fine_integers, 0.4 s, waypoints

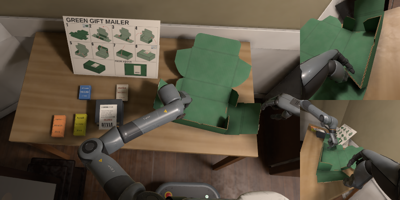R 468 -251 178, 3 31 -95, 70 67 24, 21, tips 17 20 124, 26 72 125, 6 44 75, -13 40 67. L 512 96 43, -20 15 -97, -61 76 24, 0, tips 8 -48 119, 23 -46 122, 6 -45 64, -14 -42 56. Base. Camera 124 204 1213, 35 2 -94, 3 -100 -2
46772,-25127,17782,-11390,-27852,-4637,2127,1666,2014,12374,2581,7219,12514,560,4363,7464,-1309,4002,6667,51208,9612,4289,10015,-28130,-3107,0,795,-4827,11882,2341,-4573,12170,560,-4517,6354,-1353,-4244,5615,0,0,0

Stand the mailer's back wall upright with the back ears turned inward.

46292,-19594,16365,-12814,-28646,-2296,978,1684,2371,12358,2560,6688,12495,560,4363,7565,-1309,4102,6667,50978,9891,3722,9951,-28098,-3343,0,1903,-6500,11180,2155,-2738,11031,560,-4474,6358,-1342,-4253,5618,-3,-1,1
